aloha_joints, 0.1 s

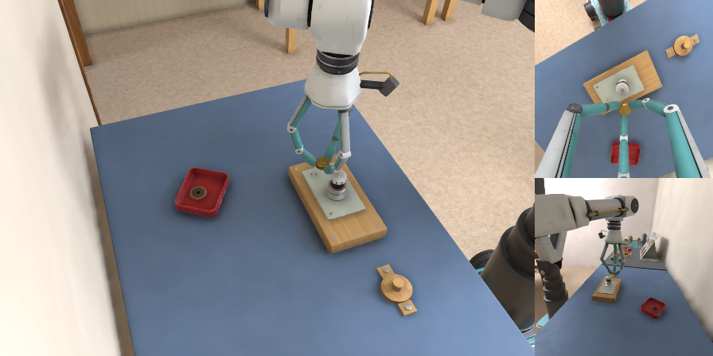R joints 100 43 -80 106 -85 101 -155, 491 -118 120, 0 0 -100, 79 61 0, 18, tips 0 -13 199, 13 9 199, -15 9 199. Torso joints 256. Camera 748 445 759, -18 -64 -75, -96 26 0
[1.749, 0.751, -1.403, 1.843, -1.484, 1.757, -2.699, 0.10, 0.000, -0.013, 0.199, 0.013, 0.009, 0.199, -0.015, 0.009, 0.199, 0.256]

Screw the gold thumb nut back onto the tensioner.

[1.743, 0.752, -1.405, 1.918, -1.469, 1.750, -2.742, 0.02, 0.000, -0.002, 0.195, -0.003, -0.001, 0.193, 0.002, -0.001, 0.192, 0.256]
